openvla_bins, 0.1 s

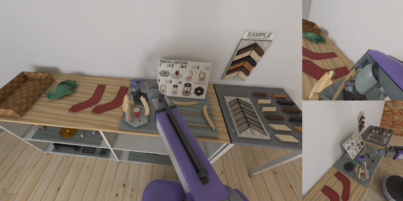R -129 -64 871, -35 47 81, -41 -85 32, 8, tips 15 26 122, 15 66 123, 7 33 70, -8 29 64, -17 31 56. Base. Head 7 49. Camera 852, 0 -66 -75

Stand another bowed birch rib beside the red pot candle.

128 129 129 128 128 128 0 128 128 128 128 128 128 128 128 128 128 128 128 128 128 128 128 128 128 128 128
